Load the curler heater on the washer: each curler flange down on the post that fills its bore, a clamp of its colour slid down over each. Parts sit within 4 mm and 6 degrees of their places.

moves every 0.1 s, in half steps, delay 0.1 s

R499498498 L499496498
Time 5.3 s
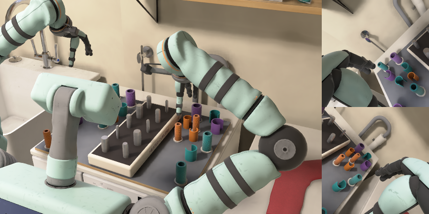C530 R514614451500600500539500592081t513490603i518589604m503590605e558606390 L436606508500600499460499408081t513510603i518411604m503410605e365605483

B502505503
B505516510
R492496502 L492500502 B508525516
B508525516
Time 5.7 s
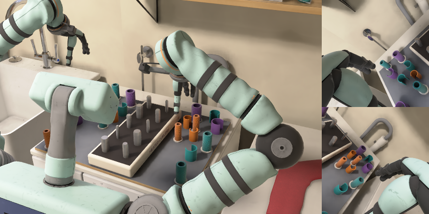C530 R511615455499600500538500593081t513490603i518589604m503590605e555606394 L431606510499600500462499408081t513510603i518411604m503410605e362605484

B505515509
hold
hold
hold
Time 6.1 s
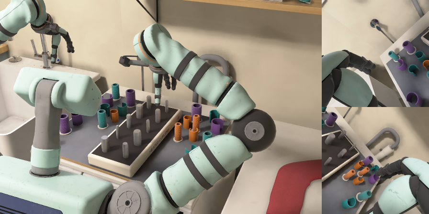C530 R502614462500600499535500594081t513490603i518589604m503590605e549606403 L421607516501600499464499407081t513510603i518411604m503410605e353605487

R498498501
hold
hold
hold
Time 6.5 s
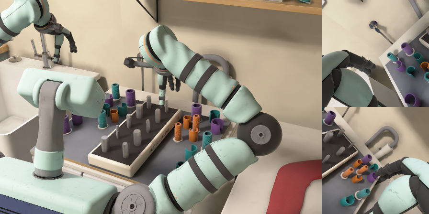C530 R503614462500600499535501594081t513490603i518589604m503590605e549606402 L422607515500600499464499407081t513510603i518411604m503410605e353605486

hold
hold
hold
E493487
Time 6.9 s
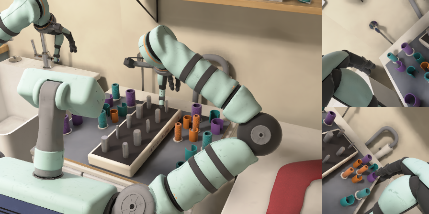C530 R503614461500600500535500593081t513490603i518589604m503590605e549606402 L422606515500600499464499407081t513510603i518411604m503410605e353605486

E481464
E470444
E468441
E477458
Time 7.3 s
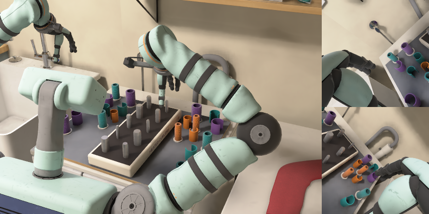C530 R503614461500600500535500593081t513490603i518589604m503590605e549606402 L422606515500600499464499407081t513510603i518411604m503410605e353605486

hold
hold
hold
hold
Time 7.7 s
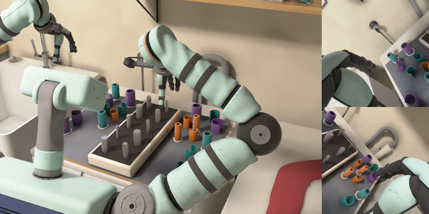C530 R503614461500600500535500593081t513490603i518589604m503590605e549606402 L422606515500600499464499407081t513510603i518411604m503410605e353605486

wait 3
R497498499
R494502500499498503500
R487508501497494508500
R482514503496492512500e505508502
R476518504494490518500e504506500
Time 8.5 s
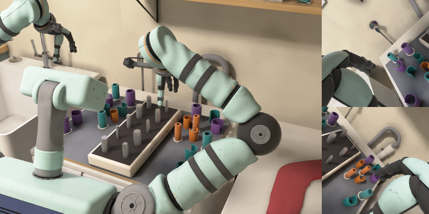C530 R502616462497600498534502594081t513490603i518589604m503590605e549607403 L422606515500600499464499407081t513510603i518411604m503410605e353605486

R467520503492488523500e506510504
R458524502491488530500e507514506
R447524503490488539500e510518504
R436520498488488548500e511520506
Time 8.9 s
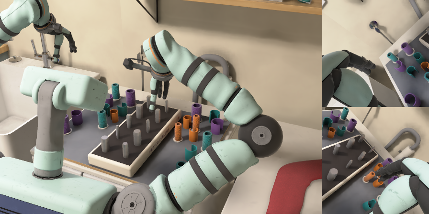C530 R494621463481598492524513596081t513490603i518589604m503590605e550608403 L422606515500600499464499407081t513510603i518411604m503410605e353605487

R430512492483490559500e509520507
R424502490478496568500e512522504
R420488490473502576500e512524504
R423470491466508585500e512526504
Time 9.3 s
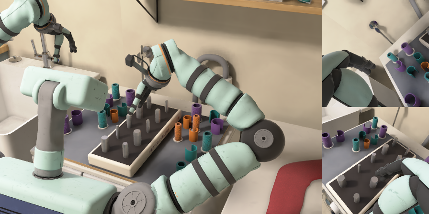C530 R478624461444580478509532594081t513490603i518589604m503590605e552612404 L422606515500600499464499407081t513510603i518411604m503410605e353605486

R433452500459516593500e514528503
R449434513450524599500e513526501
R472422531441532603500e513528501
R501418556430540607500e513532501
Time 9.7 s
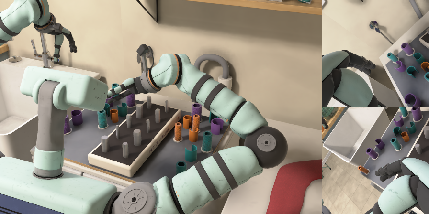C530 R462612462406519472487558580081t513490603i518589604m503590605e555617405 L422606515500600499464499407081t513510603i518411604m503410605e353605486

R534420581420548609500e512526497
R569432603410554613500e510524498
R603450618403556616500
R632476620398556620500
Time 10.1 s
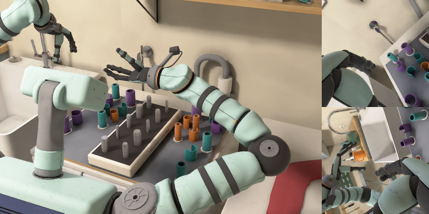C530 R469593480423439518454574549081t513490603i518589604m503590605e557622404 L422606515500600499464499407081t513510603i518411604m503410605e353605486

R653502612399554626500
R660532594401552632500
R655558570406552634500
R639578542414552631500
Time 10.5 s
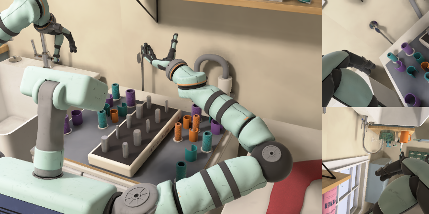C530 R503594507507447585412536530081t513490603i518589604m503590605e559625403 L422606515500600499464499407081t513510603i518411604m503410605e353605486

R616590514420552626500
R591596490428554619500e501504502
R565594475435554609500e502506504
R546586464440552596500e501508508
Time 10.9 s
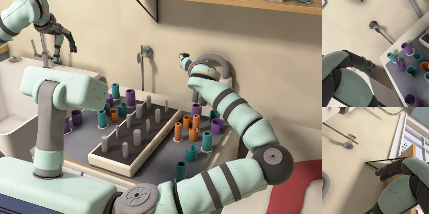C530 R531617512552535578423479561081t513490603i518589604m503590605e559626402 L422606515500600499464499407081t513510603i518411604m503410605e353605486

R528574454444548584500e501508508
R514562451450544573500e500506506
R504546453457540559500e500504506
R499536457462534548500e500504506
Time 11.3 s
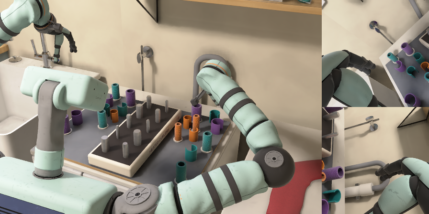C530 R537636502531588535469475592081t513490603i518589604m503590605e560628402 L422606515500600499464499407081t513510603i518411604m503410605e353605486

R497526460466528538500e499500507
R497518467473522529500e500502504
R496510476481516521500e501508508
R497506482486512514500
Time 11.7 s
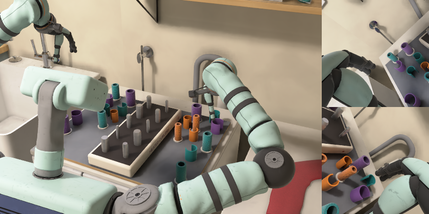C530 R536644492507600507495494600081t513490603i518589604m503590605e560628402 L422606515500600499464499407081t513510603i518411604m503410605e353605486

R498502490492506508500
hold
R497496499
hold
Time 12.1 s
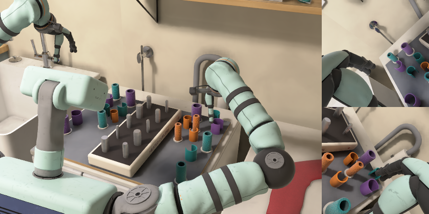C530 R536645490500600500501500600081t513490603i518589604m503590605e560629402 L422606515500600499464499407081t513510603i518411604m503410605e353605486

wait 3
R497494497
hold
R497494497
hold
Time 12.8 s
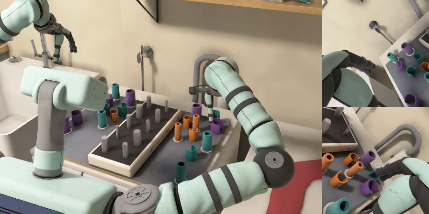C530 R536645490500600500501500600081t513490603i518589604m503590605e560628402 L422606515500600499464499407081t513510603i518411604m503410605e353605486

hold
R499498498 L500498500m500501500
R499510498t500506501i500494501m500494500 L513498505500498500500t500494501i500506501m500506500
R499524498t500511501i500489501m500488500 L529500512500494500500t500489501i500511501m500512500
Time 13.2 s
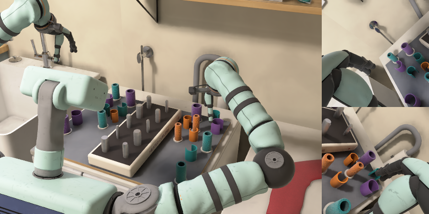C530 R536645490500600500501500600081t513490603i518589604m503589605e560628402 L422606515500600499464499407081t513510603i518411604m503411605e353605487

R501546497t500511501i500488501m500488500 L551514524500490500500t500488501i500512501m500512500
R499562498t500512500i500489500m500488500 L568532533502486499500t500488500i500511500m500512500
R499554498t500511500i500489500m500488500 L565560531502484499500t500489500i500511500m500512500
R499534498502500499500t500504500i500499500m500496500 L551582524502484499500t500499500i500499500m500501500
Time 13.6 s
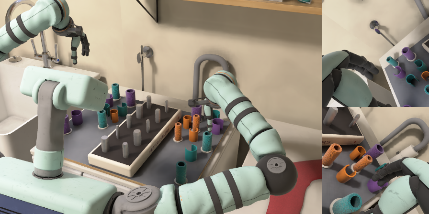C530 R536656490500600500501500600057t513504605i518573606m503574605e561631400 L435612521500600499473499404056t513495605i518427606m504426605e362604490

R497514499t500511499i500494499m500496499 L533592517502484499500t500488499i500506499m500504499
Rt500501500i500498500m500498500 L522598510502484499500t500498500i500502500m500503500
Rt500503500i500496500m500496500 L516602506501484497500t500496500i500504500m500505500e507546527
Rt501513498i500491499m500495499 L510604504499484498500t500492499i500506500m500503500
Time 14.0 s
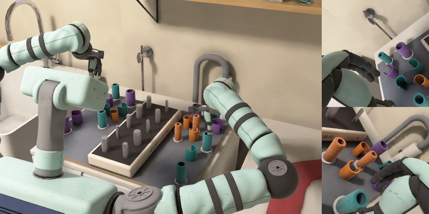C530 R536660490500600501501499600044t513511604i518568605m504569605e561633399 L442633525500600500485500401044t513488604i518431605m504432605e367610495

Rt500501500i500498500m500498500 L505602502500484500500t501477495i500515497m500507498
L503594501500486500500t500497500i500503500m500502500
L502568499500490500500t500508501i500495501m500499501
L499542498500494500500
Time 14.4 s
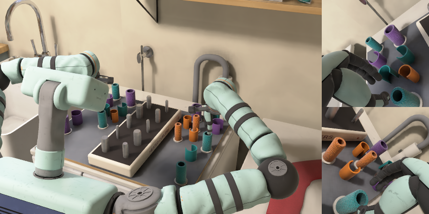C530 R536660490500600500501500600039t513514604i518565605m504566605e561633399 L444655526500600500496500400027t513477603i518440605m504436604e368619499

Rt500499500 L497518497500496500500
L497502499
hold
hold
hold
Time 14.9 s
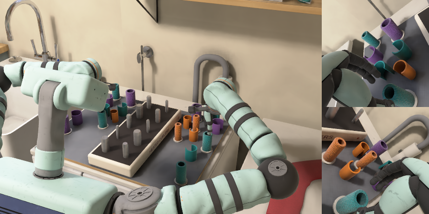C530 R536660490500600500501500600041t513512604i518566605m504566605e561633399 L444659526500600500499500400040t513487604i518434606m504434605e368621500

hold
L497496497
L494494496
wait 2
L499496498
hold
L499500498
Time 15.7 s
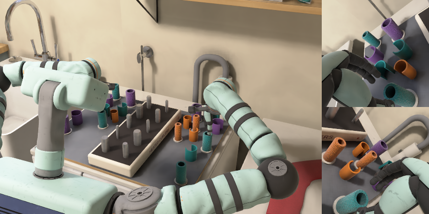C530 R536660490500600500501500600041t513512604i518566605m504566605e561633399 L444659526500600500499500400040t513487604i518434606m504434605e368620500

L499508498
L499518498
L499530498
L499536498499500498500t500494500i500506500m500505500
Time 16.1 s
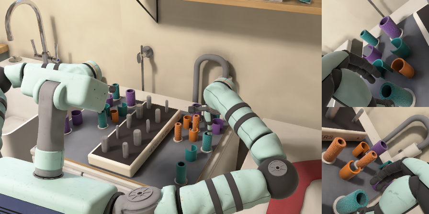C530 R536660490500600500501500600041t513512604i518566605m504566605e561633399 L444662526500600500499500400040t513487604i518434606m504434605e368621501

L497534499
L497526499t500494500i500507500m500505500
L497514499t500496500i500505500m500505500
L497506499t500494499i500506499m500503499
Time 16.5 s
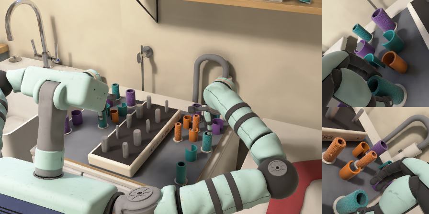C530 R536660490500600500501500600041t513512604i518566605m504566605e561633399 L444669526500600500499500400029t513481604i518440606m504440605e368625502

Lt501482495i500513496m500506498
Lt502475492i499517494m500507497
Lt502478493i499515495
L499492498m500507498
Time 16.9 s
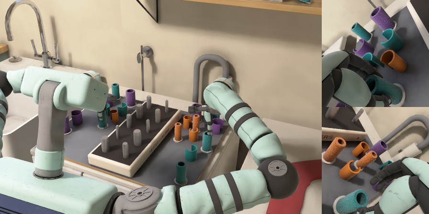C530 R536660490500600500501500600041t513512604i518566605m504566605e561633399 L444670526500600500499500400023t512479604i518443605m503442605e368626502

L498480496502504499500t503481494i499514496m500506498
L502458495502508499500t502483495i499512497m500505499
L506432493500514500500t502485496i500511497m501504499
L516416487500518500500t501488497i500510497m501503499
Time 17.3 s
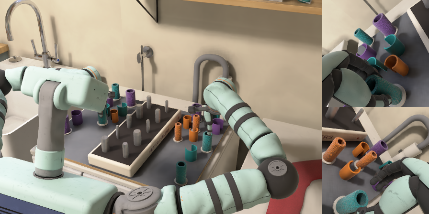C530 R536660490500600500501500600041t513512604i518566605m504566605e561633399 L445664526500600500494500400024t513479604i517442605m503442605e367624502

L532414478500520500500t501491498i500508498e528476495
L547422467500520500500t501492498i499507498m500503499e546478496
L561440459500520500500i499506499m500502500
L570460456500520500500t501490498i500507499
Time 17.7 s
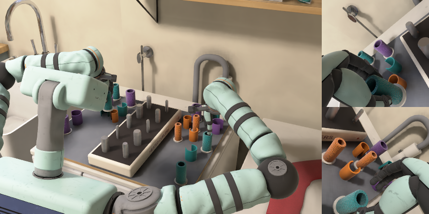C530 R536660490500600500501500600041t513512604i518566605m504566605e561633399 L453647520500600500480500402025t513480604i518443605m504442605e372618500

L575474451502520499500t502488497i500509498m500503499
L566492455502516499500m500504499
L543506469499512498500t502489498i499508498
L522510484499508498500t501490498m500503499
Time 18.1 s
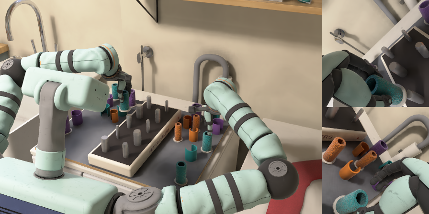C530 R536660490500600500501499600041t513512604i518566605m504566605e561633399 L468644511500600500467500406024t513479604i518443606m504442605e386614498

L506506493i499507498
Lt501491498m500502499
Lt501492498i500506498
Lt501491498
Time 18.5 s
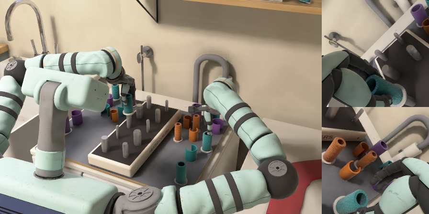C530 R536660490500600500501500600041t513512604i518566605m504566605e561633399 L470645510500600500465500407025t513480604i518443605m503442605e388615498

Lt501489497i500508498
L497500499t501486497i499510498m500504499
R497500497 L497504497499500498500t501484496i499511497
R497506497 L497506497m500505499
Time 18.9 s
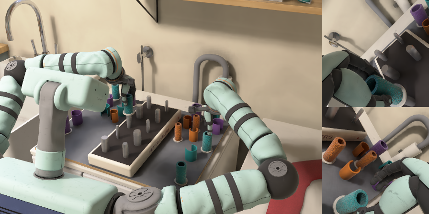C530 R536660490500600500501500600041t513512604i518566605m504566605e561633399 L470646510501600500465500407024t513479604i518443605m503442605e388615498

R495516498 L497506497t501486497
R495526498 L497508499t501488497i500509498m501504499
R497532497t500504500i500495500m500496500 L497512499t501489497i500508498m501503499
R497530499t500505500m500495500 L497516499t501490498i500507498m500502499
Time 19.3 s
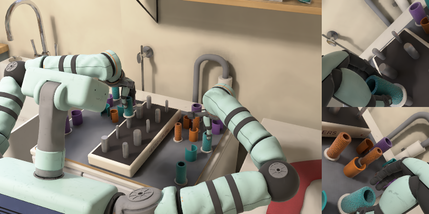C530 R535665489500600500501500600041t513512604i518565605m504566605e562634398 L470648510501600500465500407024t513480604i518443605m503443605e388616499

R499524498t500505500i500495500m500495500 L497520497t501492498i499506498
R497514499t500504500i500495500m500495500 L497528497
R497504499498500501500t500504500m500496500 L497532499t501490498i499507499
Rt500504500m500497500 L497532499t501486497i500509498m501503499
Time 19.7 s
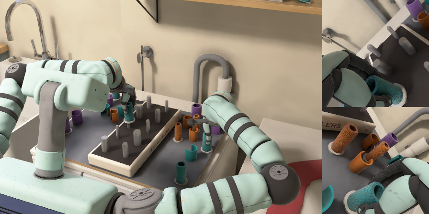C530 R536670490500600500501500600029t513518604i518559606m504559605e562636397 L470654510501600500465500406025t513480604i517443605m503442605e388619500

Rt501510498i500493498m500498499 L497526499t502484496i500511498m501504499
R497498497t502521494i499486496m500494498 L497518497t501486496i500510497e504526509
R497492497t502525491i499483494m500493497 L497510499t501492498i499506498m500503499e503520507
R496476500t502521493i499485495m500494498 L497500499t500499500i499501500m500501500
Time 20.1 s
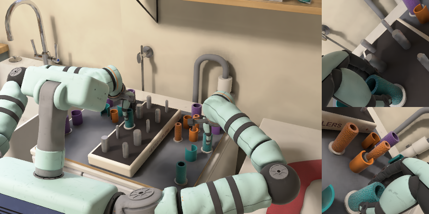C530 R536670489500600500501500600024t513521604i517557605m503558605e562636397 L470660510501600500465500406024t513479604i518443606m504442605e388623502

R491458504t502520494m500493498 Lt500501500i500499500m500499500
R481430512t501517495i500486496 L497492499t500501500i500498500m500498500
R464418522t501515496i500488497m501494499 L497484499i500500499m500499500
R447422533t501511497i500491498m501496499e480478567 L497472497i500499500m500499500
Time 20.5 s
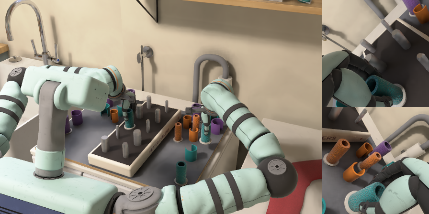C530 R533659491500600500501500600023t513521604i518557605m503557605e561634401 L470659510501600500465500406028t513481604i518441606m504441605e388623502

R432436545t500510498i500492498m500497499e472474579 L496454502500504500500t500505500i500494500m500495500
R422452552502502499500t500507499i500494499m500498499e466482590 L496426510500512500500t500510500i500489500m500490500
R419466555t500507499e458484587 L495418530500518500500i500491500
R415476557i499495499 L494440563500522500500
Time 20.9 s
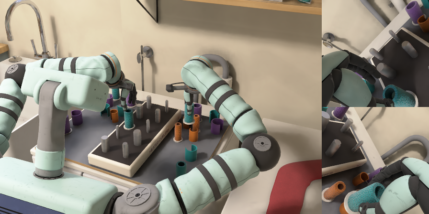C530 R518647502500600500502500600025t512519605i518557605m503557605e556628417 L470647512501600499459500409041t513488604i518433605m504434605e387619500

R415486557t501507499i499496499 L492470590500522500500t500502500
R416494559t501506499 L491490603502522499500
R427498550m500499500 L490502606503522501500
R447496533 L491508603503522501500
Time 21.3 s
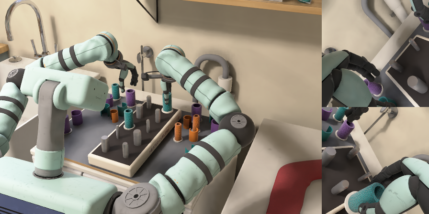C530 R500645515500600499502501600025t512519605i517557605m504557605e545625434 L469642532500600499444499417048t513491604i518430605m504430605e387624502

R468496518i500496499 L492514601502520499500
L494524600502520499500
L493538594504522500500
R501496497 L494554580504522500500
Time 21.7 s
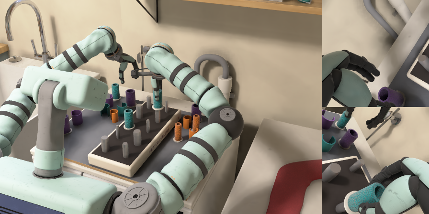C530 R495645519500600500502500600026t512519605i518557605m503558605e539624440 L467646555500600498431499427048t513491604i518430605m504430605e392632504

Rm500498499 L495560561502518499500
Rt501507498 L496550532502512499500
Ri500495499 L498534510503506501500
Rt501508499
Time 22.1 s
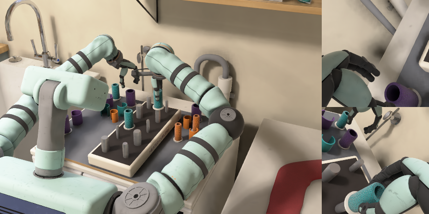C530 R495645519500600500502500600025t513519604i518557605m503558605e539624440 L467658566500600499423499436048t513491604i518430605m504430605e398638504

Rt502511498i500492498m500496499 L498500494502502499500
Rt502516496i499489497m500495499 L498498494
Rt502514497i499490498
R499498498t501512497i499492498m500496499 L498500496
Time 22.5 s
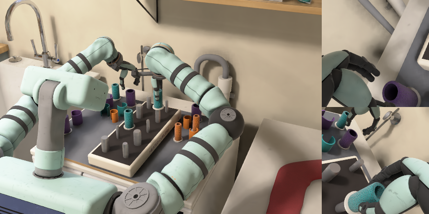C530 R495645519500600500502500600024t513520604i518557605m503557605e539624440 L467659566500600500422500437048t513491604i518430605m504430605e398639504

R499500498499500503500t501510498i500493498m500497499 L500508494
R497504499500500504500t501507498i500494498m500498499 L500518494
R497508499t500506499i500495499 L498530494
R499510498 L498536494t500495500i500504500m500505500
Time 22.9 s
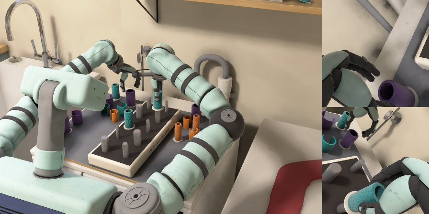C530 R495646519498600500502500600025t513519604i518557605m503557605e540625440 L467663566500600500422500437048t513491604i518430605m504430605e397641505

R498510496t501510498i500494498 L498534496t500494500i500505500
R498510496t501511498i500493498m501497499 L498526496i500505500m500505500
R499514498t501510498 L498514496t500496500i500505500m500505500
R499522498t501511498 L498506496t500496500i500505500m500504500
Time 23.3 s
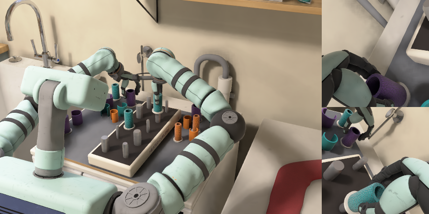C530 R495649519498600500502500600024t513519604i518556605m504557605e540626440 L467670566500600500422500437038t513486604i518435605m504436605e395646506

R498528496 Lt500497500i500502500m500501500
R498532496 L498498496t501485497i500510498m500504499
R499532498 Lt503472491i499518495m500509497
R497526499t501509498i499494499 L498492496t503472491i499519495
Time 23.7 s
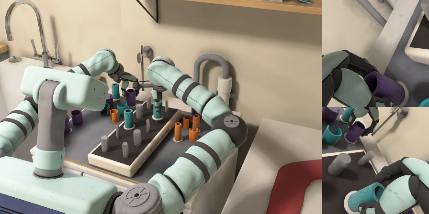C530 R495656519498600500502500600024t513520605i518556605m504557605e542629440 L467671566500600500422500437031t513482604i518438605m504439605e394646506

R499518498 L498480496t502475492i499518495m500509497
R498508496t501505499i499497499m500498500 L498460494t502480495i500515496m500508498
R498500496t500501500i500499500m500499500 L499434487500504500500t501485497i500512498m500505499
R499496498t500499500i501501500m500501500 L503420477500506500500t501490498i500509498m500504499
